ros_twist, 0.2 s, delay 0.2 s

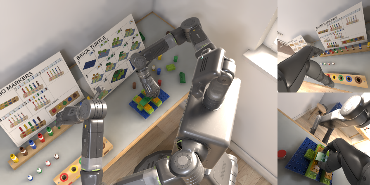R 253 -259 68, 2 4 -100, -88 47 1, 15, tips 15 25 124, 17 66 126, 7 45 63, -10 43 56, -22 41 51. L 470 135 336, 0 0 -100, -100 0 0, 96, tips 15 12 123, 21 -106 124, 4 -106 125, -13 -107 122, -28 -104 102. Base. Camera 92 596 1455, 14 -51 -85, -95 -32 4

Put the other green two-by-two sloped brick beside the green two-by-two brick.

right_twist: {linear: {x: 0.002, y: 0.033, z: -0.010}, angular: {x: 0.00, y: 0.00, z: -0.02}}
right_gripper: {position: 0.000}
right_thumb: {thumb_x: 0.000, thumb_y: 0.000, thumb_z: 0.000}
right_index: {index_x: 0.000, index_y: 0.000, index_z: 0.000}
right_middle: {middle_x: 0.000, middle_y: 0.000, middle_z: 0.000}
right_ring: {ring_x: 0.000, ring_y: 0.000, ring_z: 0.000}
right_little: {little_x: 0.000, little_y: 0.000, little_z: 0.000}
left_twist: {linear: {x: 0.000, y: 0.000, z: 0.000}, angular: {x: 0.00, y: 0.00, z: 0.00}}
left_gripper: {position: 0.096}
left_thumb: {thumb_x: 0.000, thumb_y: 0.000, thumb_z: 0.000}
left_index: {index_x: 0.000, index_y: 0.000, index_z: 0.000}
left_middle: {middle_x: 0.000, middle_y: 0.000, middle_z: 0.000}
left_ring: {ring_x: 0.000, ring_y: 0.000, ring_z: 0.000}
left_little: {little_x: 0.000, little_y: 0.000, little_z: 0.000}
cmd_vel: {linear: {x: 0.000, y: 0.000}, angular: {z: 0.00}}
